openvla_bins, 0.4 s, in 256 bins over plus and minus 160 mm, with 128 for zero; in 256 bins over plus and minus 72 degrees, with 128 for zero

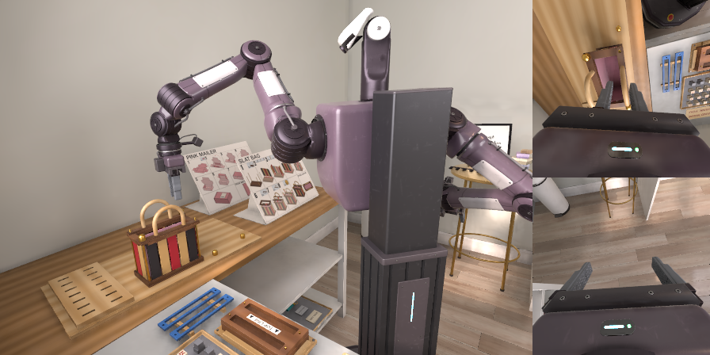R 740 157 1291, 52 54 66, 71 15 -69, 110. L -268 49 928, 5 96 27, 51 21 -83, 30. Base. Camera 542, -6 -96 -27

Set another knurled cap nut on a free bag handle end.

128 128 128 128 128 128 255 161 121 164 126 84 115 69 128 128 128
